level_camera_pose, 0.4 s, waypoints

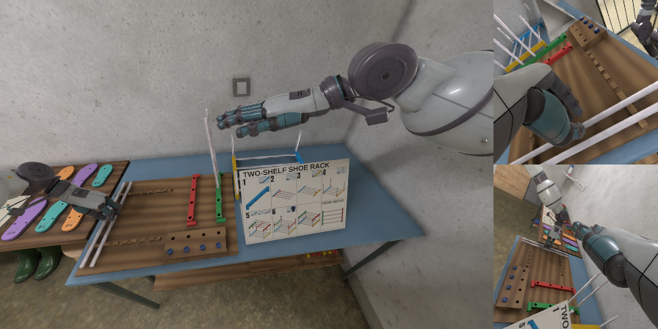R 49 264 338, -28 96 6, -94 -28 21, 35, tips 73 128 92, 37 177 119, 6 190 126. L -567 626 354, 0 100 0, -99 0 -12, 12, tips 21 -42 153, 30 -74 155, 6 -74 155. Base. Head -7 43. Camera 690, 0 69 73, 100 0 0
R512566335472596506406472521035t500500500i500500500m500500500 L358656338500600500401500488012t500500500i500500500m500500500 B500500500 E500500

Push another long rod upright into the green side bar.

L359663338500600501401500487012t500499501
